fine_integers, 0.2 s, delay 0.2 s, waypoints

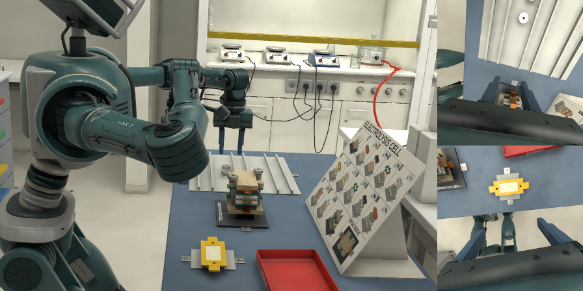R 256 -202 216, -1 0 -100, 0 -100 0, 110. L 445 192 137, -1 1 -100, 100 -10 -1, 42. Base. Camera 128 -1343 619, 17 94 -29, 99 -16 5
25567,-20183,21624,31380,-14,-139,11000,44474,19189,13667,-23182,-21062,-8,4222,0,0,0

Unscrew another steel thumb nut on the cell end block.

25558,-20161,21580,31418,-11,-3,11000,43893,14314,15139,-27674,-14724,114,4222,-14,-11,-1
